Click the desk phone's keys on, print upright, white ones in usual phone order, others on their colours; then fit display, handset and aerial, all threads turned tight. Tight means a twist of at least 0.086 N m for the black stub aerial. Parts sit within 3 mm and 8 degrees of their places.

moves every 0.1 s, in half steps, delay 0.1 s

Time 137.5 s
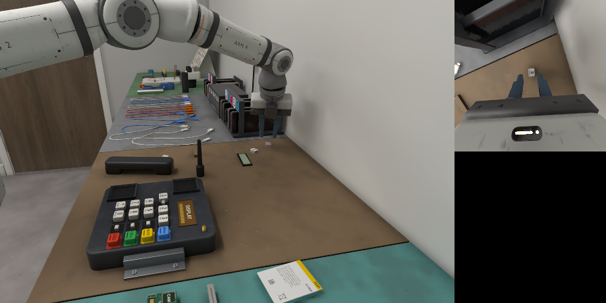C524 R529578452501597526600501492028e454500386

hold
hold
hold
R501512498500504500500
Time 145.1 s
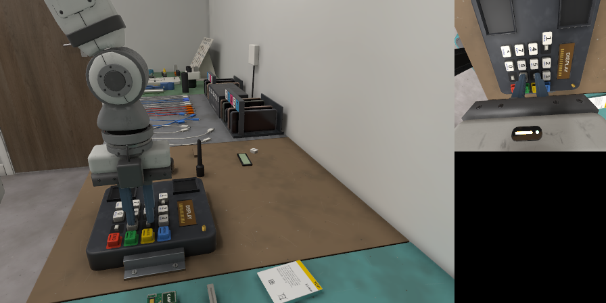C524 R460575346499600500598501520019e420433339

R498502499
hold
hold
R499492504
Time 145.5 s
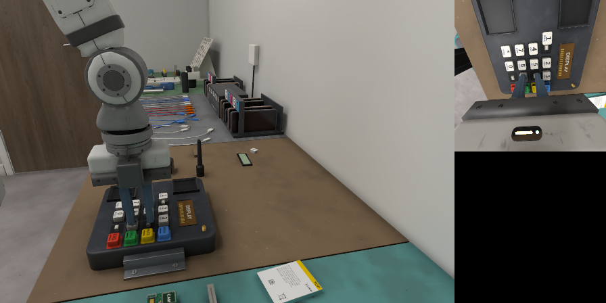C524 R460575346500600500598500520019e419433339

R497482514500502500509
R496480539500506500500
R495486566500508500500
R494492593500512500500
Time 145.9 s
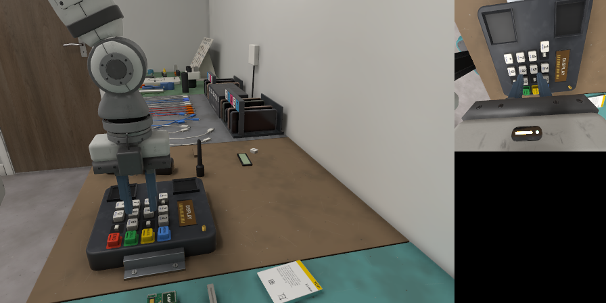C524 R460571354500600500599500517028e416431343

R493494614500514500500
R490496626502514501500
R490498628502514501500
R490498628502516501500
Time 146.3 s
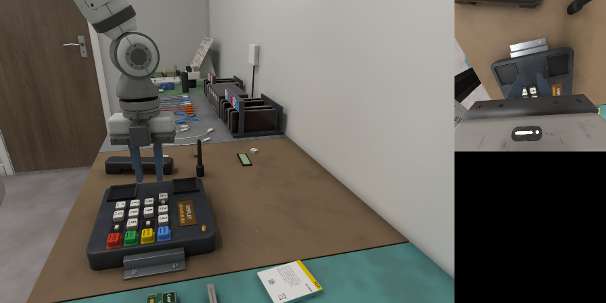C524 R458570376500600500600500507028e415432352

R489500630502516501500
R491504631502516501500
R492508629502514501500
R490512622502514501500
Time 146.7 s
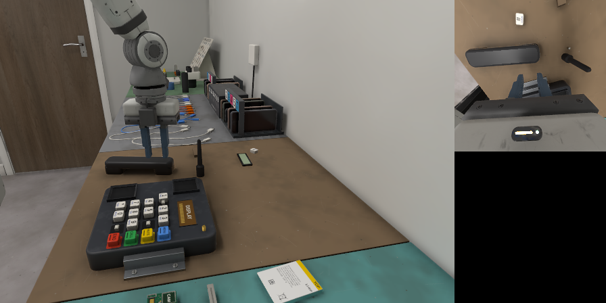C524 R456571407500600499600500495028e414438370

R492518610503516499500
R494524587502516501500
R496528564502514501500
R497528537502510501500
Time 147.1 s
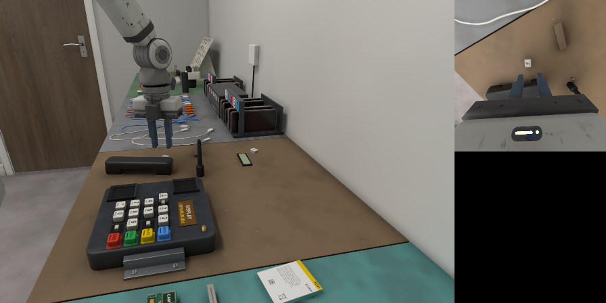C524 R454575425500600500599500485028e415444379

R498522516502506501500
R500512506
hold
hold
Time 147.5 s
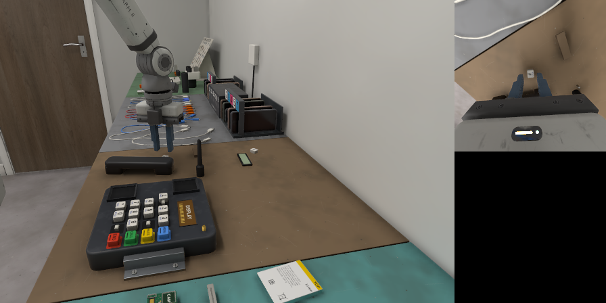C524 R454579429500600500598500481028e416448384

R501500498
hold
hold
R501510498498502499500
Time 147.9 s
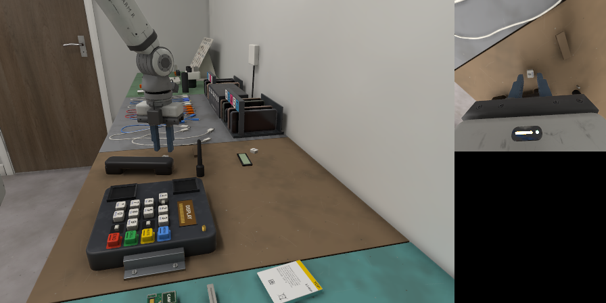C524 R454579429500600501598500481028e417448384

R501520498
R501524498
R501520498
R498512499
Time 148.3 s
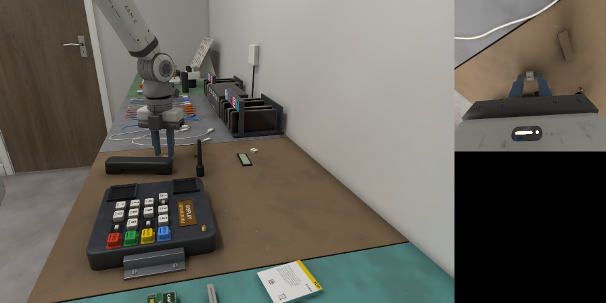C524 R454583429500600500598500480028e418451386

hold
R500500500
R501500498500500500484
R500500500
hold
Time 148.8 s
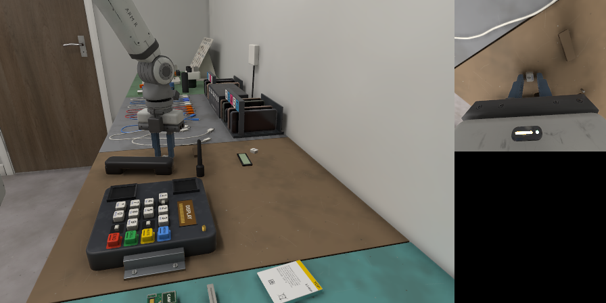C524 R454584429500600500598500480027e418451386

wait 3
R500500500500500500495
hold
hold
R501486498
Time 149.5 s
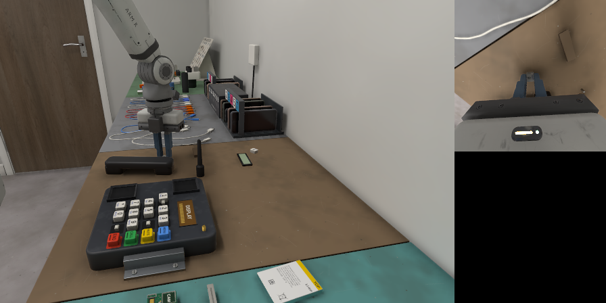C524 R454584429500600500598500480015e418451386

R499472497500504500500
R498454487502528501500
R498442471500554500500
R498438442500572500500
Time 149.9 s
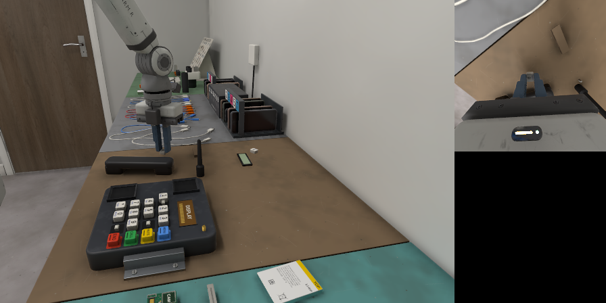C524 R454577427500600500594500466015e416447383

R496444411500584500500
R496458392500590500500
R495474383500592500500
R495486379499592502500
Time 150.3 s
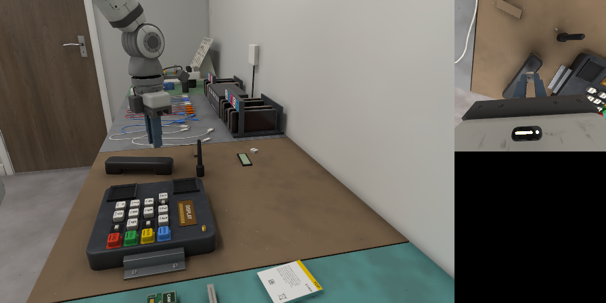C524 R453566407500600501556500417015e411437369

R494492376499592502500
R496496377500590500500
R496500377498590499500
R496502375497592501500
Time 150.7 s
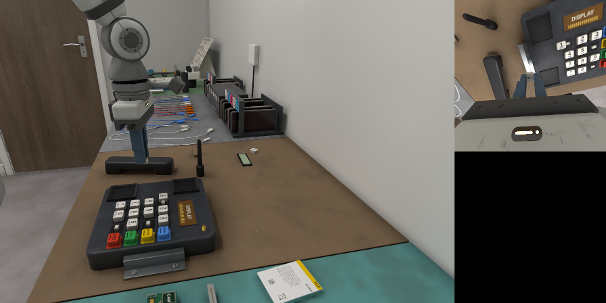C524 R452565378500600501483501402015e407429351

R496506377499592502500
R495510383500590500500
R496514394498590499500
R496518416498592499500
